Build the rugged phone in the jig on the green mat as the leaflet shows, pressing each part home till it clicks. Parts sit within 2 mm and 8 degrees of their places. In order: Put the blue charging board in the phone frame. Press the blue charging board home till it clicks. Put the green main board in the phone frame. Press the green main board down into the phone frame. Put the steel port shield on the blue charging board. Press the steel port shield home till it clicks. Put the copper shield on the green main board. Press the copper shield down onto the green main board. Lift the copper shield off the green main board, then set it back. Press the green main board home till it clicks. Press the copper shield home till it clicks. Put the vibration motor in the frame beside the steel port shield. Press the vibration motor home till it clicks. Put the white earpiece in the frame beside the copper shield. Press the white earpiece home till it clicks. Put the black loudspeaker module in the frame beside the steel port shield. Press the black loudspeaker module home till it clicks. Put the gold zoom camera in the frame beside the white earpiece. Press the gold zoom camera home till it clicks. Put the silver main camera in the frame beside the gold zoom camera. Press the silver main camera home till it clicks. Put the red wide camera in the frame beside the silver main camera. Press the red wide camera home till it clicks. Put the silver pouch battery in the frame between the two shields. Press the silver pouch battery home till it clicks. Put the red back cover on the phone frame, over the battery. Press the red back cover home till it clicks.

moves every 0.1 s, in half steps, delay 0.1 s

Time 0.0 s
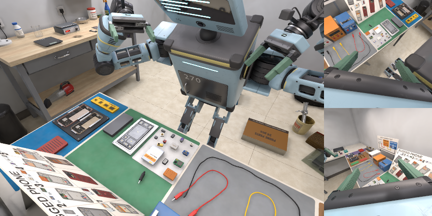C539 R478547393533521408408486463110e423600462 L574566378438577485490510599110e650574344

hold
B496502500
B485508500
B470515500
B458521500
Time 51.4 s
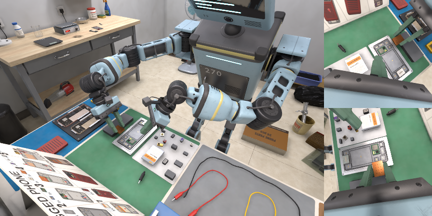C539 R455637381541587471442500418030e457594470 L485626367440579486478500598000e593604363

L605466492
L604468487502500499500
L606470483502498499500
L608472482502494499500
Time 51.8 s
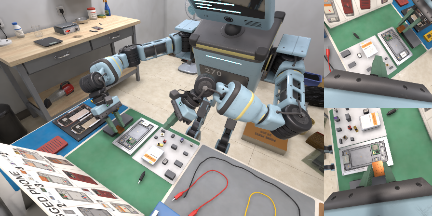C539 R455637381541587471442500418030e457594470 L507618365440578486478500597000e612603354

L607476478500490500500
L606478473500488500500
L608480472500488500500
L607482470500488500500
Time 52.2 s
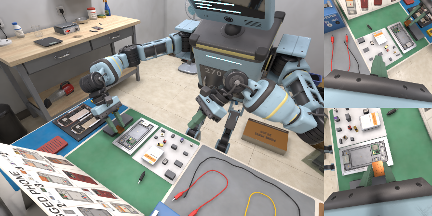C539 R455637381541587471442500418030e457594470 L530613361440578482471500596000e632602350

L606484469500488500500
L606482469500488500500
L606482469500488500500
L607482468500488500500
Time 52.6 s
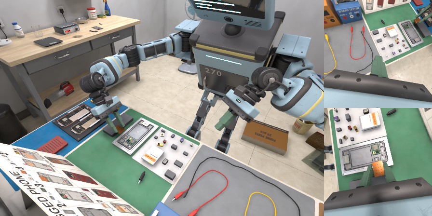C539 R455637381541587471442500418030e457594470 L553609354442578476462500593000e655599351

L606484469501490502500
L606482469500490500500
L604484470500490500500
L593484473500490500500
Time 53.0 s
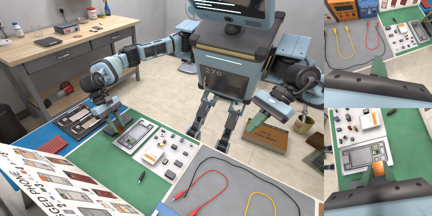C539 R455637381541587471442500418030e457594470 L575605348443577471455500589000e679594360

L580488477500492500500
L557490484500494500500
L535494490500496500500
L515498494
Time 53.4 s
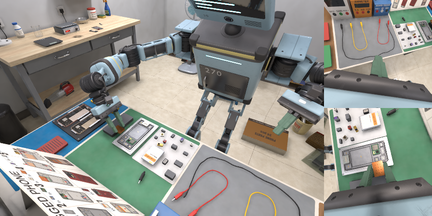C539 R455637381541587471442500418030e457594470 L591602344444576468450500587000e693589370

hold
hold
hold
hold
R510502493
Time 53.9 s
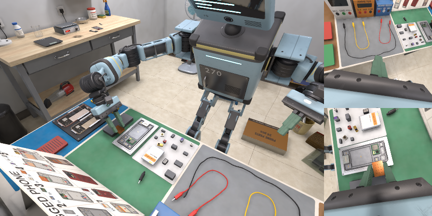C539 R455637381541587471442500418030e457594470 L592602343444577468450500587000e693588370

R520506486
R534512476
R542512470
R539510472
